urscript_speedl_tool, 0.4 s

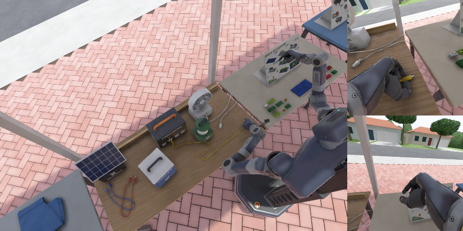R 620 1058 977, -57 80 15, -10 -25 96, 0, tips 15 35 125, 16 58 125, 6 43 74, -10 40 66, -22 39 60. L 441 1420 672, 36 89 27, 60 0 -80, 10, tips 18 -29 106, 17 -65 108, 6 -43 74, -10 -40 66, -21 -39 59. Base. Camera 1426, -11 87 49, 99 13 0

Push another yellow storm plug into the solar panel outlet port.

speedl(in_tool([0.000, -0.001, -0.001, 0.00, 0.00, 0.00]), a=5) # right
rq_move(253) # right
set_thumb([0.000, 0.000, 0.000]) # right
set_index([0.000, 0.000, 0.000]) # right
set_middle([0.000, 0.000, 0.000]) # right
set_ring([0.000, 0.000, 0.000]) # right
set_little([0.000, 0.000, 0.000]) # right
speedl(in_tool([-0.012, -0.001, 0.032, 0.00, 0.00, 0.00]), a=5) # left
rq_move(228) # left
set_thumb([0.000, 0.000, 0.000]) # left
set_index([0.000, 0.000, 0.000]) # left
set_middle([0.000, 0.000, 0.000]) # left
set_ring([0.000, 0.000, 0.000]) # left
set_little([0.000, 0.000, 0.000]) # left
set_base([0.000, 0.000, 0.000])
